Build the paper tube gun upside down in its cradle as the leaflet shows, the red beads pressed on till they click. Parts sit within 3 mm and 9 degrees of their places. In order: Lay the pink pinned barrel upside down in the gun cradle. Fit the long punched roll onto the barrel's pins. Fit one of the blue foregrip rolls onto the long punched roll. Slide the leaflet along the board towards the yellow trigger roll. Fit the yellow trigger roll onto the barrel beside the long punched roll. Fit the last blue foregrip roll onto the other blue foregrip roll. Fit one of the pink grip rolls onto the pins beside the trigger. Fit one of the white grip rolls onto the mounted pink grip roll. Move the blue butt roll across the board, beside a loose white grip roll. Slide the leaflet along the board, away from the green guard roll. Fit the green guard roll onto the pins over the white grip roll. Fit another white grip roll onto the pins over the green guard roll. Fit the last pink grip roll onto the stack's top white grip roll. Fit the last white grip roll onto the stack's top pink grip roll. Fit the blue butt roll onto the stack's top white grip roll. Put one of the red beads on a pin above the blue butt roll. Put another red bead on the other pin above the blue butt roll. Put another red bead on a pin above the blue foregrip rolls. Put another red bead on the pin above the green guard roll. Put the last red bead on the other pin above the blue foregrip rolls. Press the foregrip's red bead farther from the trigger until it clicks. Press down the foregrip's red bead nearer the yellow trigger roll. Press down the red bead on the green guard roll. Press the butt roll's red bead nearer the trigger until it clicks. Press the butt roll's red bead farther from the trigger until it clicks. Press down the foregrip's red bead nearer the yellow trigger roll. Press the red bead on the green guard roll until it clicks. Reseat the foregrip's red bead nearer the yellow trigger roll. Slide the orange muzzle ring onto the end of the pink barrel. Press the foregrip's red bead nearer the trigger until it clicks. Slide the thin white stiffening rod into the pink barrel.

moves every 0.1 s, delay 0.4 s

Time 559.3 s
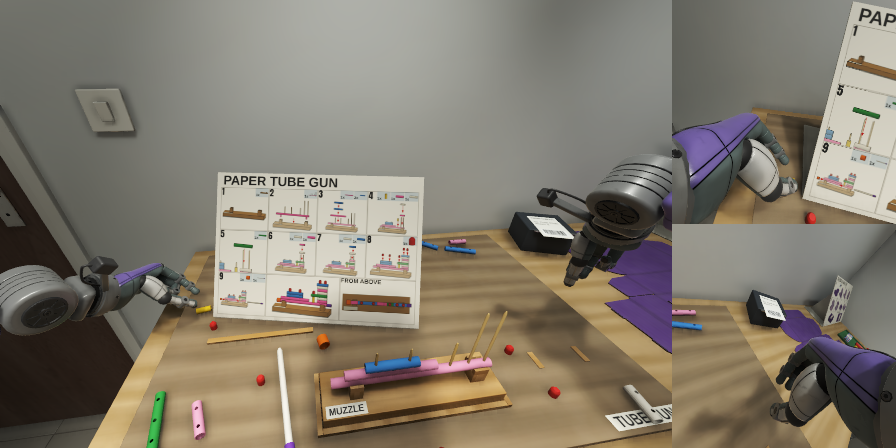C530 R609580342500600500579500561027t515526624i524568625m506568625r490540566e612524255 L426598346565573521536495407015t515474624i516432626m506456574r490460566e376546245 E507530

L501506502501500498500
L500506501
L500506500500500499500
L501506500
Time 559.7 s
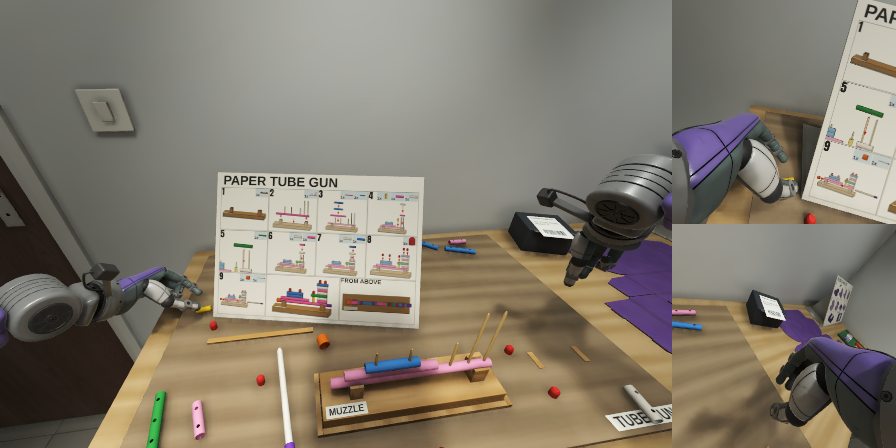C530 R609580342500600500579500561027t515526624i524568625m506568625r490540566e612524255 L427601347567571522536495407016t515475625i515431626m506456574r490460566e376547246 E507530

L501506500
L500506500
L499506500
L500506500
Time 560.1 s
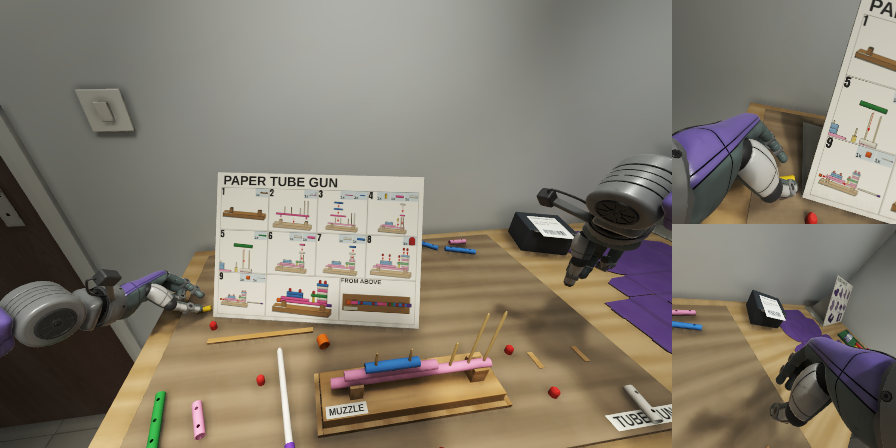C530 R609580342500600500579500561027t515526624i524568625m506568625r490540566e612524255 L427603347569569522536495407015t515474624i515431626m506456574r490460566e376549246 E507530

L500506500
L500506500
L500505500t500499500
L500504500
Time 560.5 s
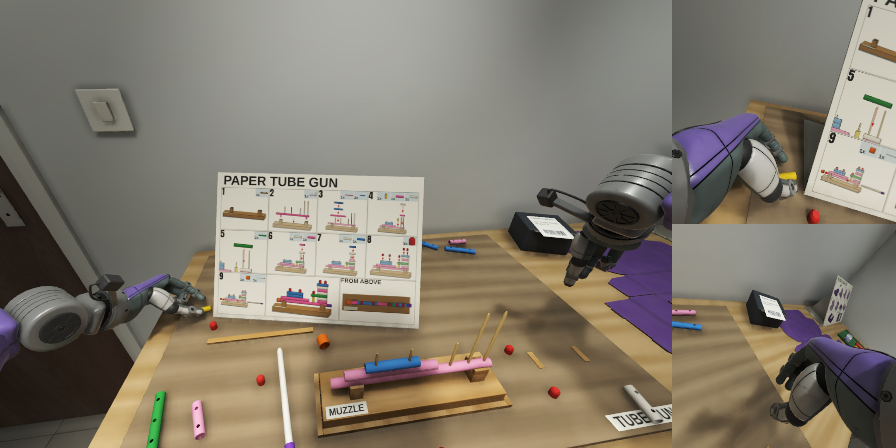C530 R609580342500600500579500561027t515526624i524568625m506568625r490540566e612524255 L427605347569569522536495407015t515474624i515431626m506456574r490460566e377551246 E507530

hold
L500502500
Li499500500
L500500500
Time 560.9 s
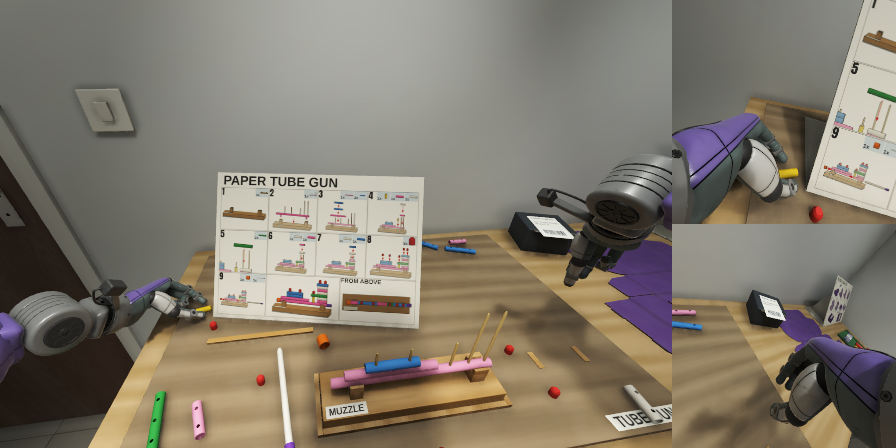C530 R609580342500600500579500561027t515526624i524568625m506568625r490540566e612524255 L427608347569569522536494407015t515473624i515431626m506456574r490460566e377552246 E507530

Li499500500
Li499501500
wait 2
Li500501500
Lt500498500i500502500
L500501499502500501500t500495500i500505500
L500501499504500502500t500495500
L500501499504500501500t500495500i500505500
Lt500495500i501505500
Lt500495500i501505500
